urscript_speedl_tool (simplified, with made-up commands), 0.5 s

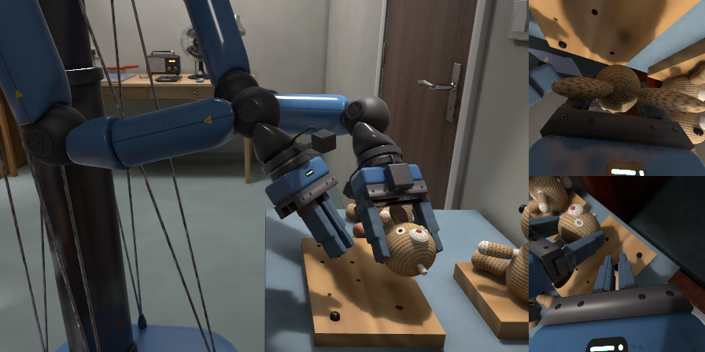R 106 301 539, 53 77 -36, -61 6 -79, 12. L 204 307 540, 16 69 -70, 97 1 24, 72. Base. Camera 1188, 0 34 94, 100 0 0

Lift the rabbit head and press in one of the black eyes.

right: speedl(in_tool([0.129, -0.055, -0.046, 0.31, 0.11, 0.93]), a=5)
right: rq_move(255)
left: speedl(in_tool([0.000, 0.000, 0.000, 0.00, 0.00, 0.00]), a=5)
left: rq_move(86)
set_base([0.000, 0.000, 0.000])
